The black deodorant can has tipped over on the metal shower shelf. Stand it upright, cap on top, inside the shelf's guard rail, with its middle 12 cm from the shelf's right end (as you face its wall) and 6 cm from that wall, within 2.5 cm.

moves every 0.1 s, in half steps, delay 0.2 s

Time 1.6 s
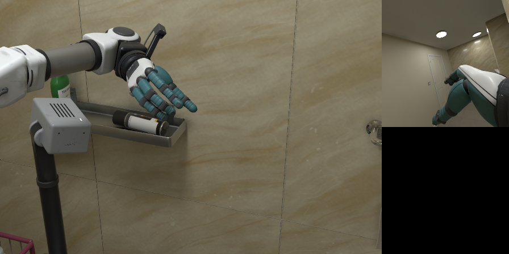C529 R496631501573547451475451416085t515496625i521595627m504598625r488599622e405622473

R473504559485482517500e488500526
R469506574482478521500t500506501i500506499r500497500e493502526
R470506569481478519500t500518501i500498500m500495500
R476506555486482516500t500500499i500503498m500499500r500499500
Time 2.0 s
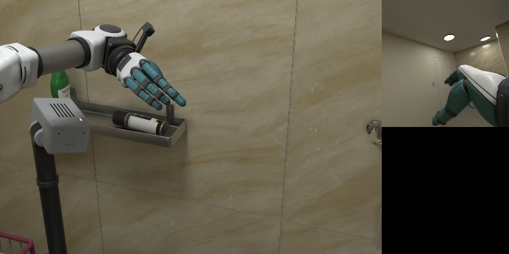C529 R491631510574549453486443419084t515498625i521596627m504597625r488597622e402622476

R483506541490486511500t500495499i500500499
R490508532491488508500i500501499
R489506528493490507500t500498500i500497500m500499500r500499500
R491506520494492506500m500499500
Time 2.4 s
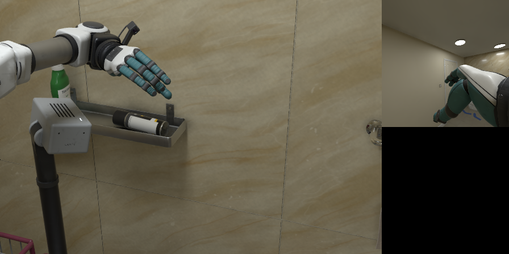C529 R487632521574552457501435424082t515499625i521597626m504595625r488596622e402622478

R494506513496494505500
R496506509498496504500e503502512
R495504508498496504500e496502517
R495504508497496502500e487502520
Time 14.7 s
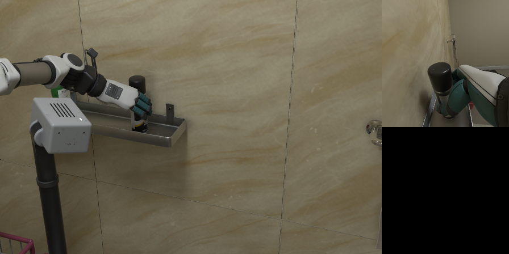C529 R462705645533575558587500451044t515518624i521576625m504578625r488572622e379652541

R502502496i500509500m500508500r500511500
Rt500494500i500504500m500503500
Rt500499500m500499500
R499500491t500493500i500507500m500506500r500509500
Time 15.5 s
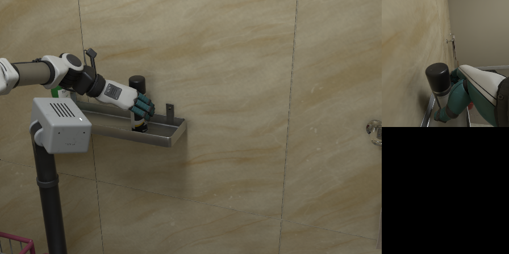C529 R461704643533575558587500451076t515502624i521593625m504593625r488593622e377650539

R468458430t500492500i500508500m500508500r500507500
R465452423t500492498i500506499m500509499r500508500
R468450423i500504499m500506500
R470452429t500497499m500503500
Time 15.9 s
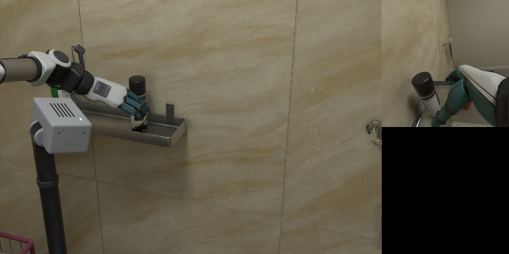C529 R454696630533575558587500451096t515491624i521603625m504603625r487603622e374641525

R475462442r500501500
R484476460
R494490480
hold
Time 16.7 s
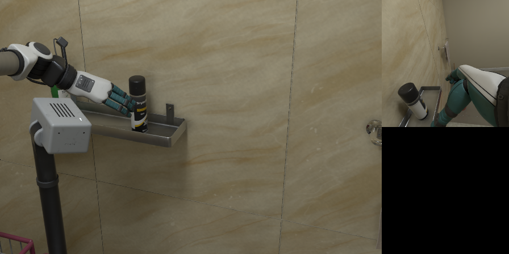C529 R449687618533575558587500451096t515488623i521606624m504607625r487607622e375633510

hold
hold
hold
hold
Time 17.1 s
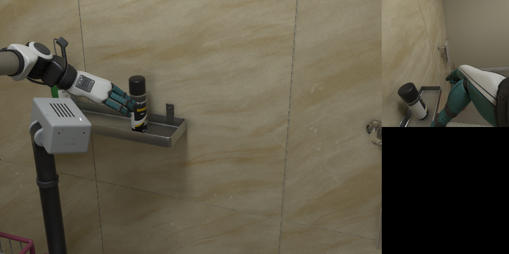C529 R449687618533575558587500451096t515488623i521606624m504607625r487607622e375633510

hold
hold
hold
hold
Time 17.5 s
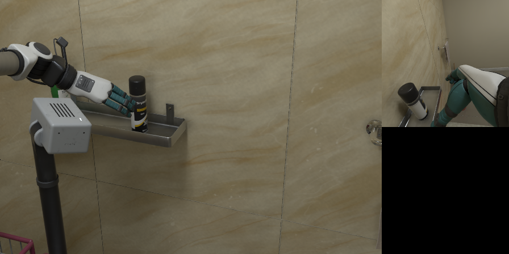C529 R449687618533575558587500451096t515488623i521606624m504607625r487607622e375633510

done
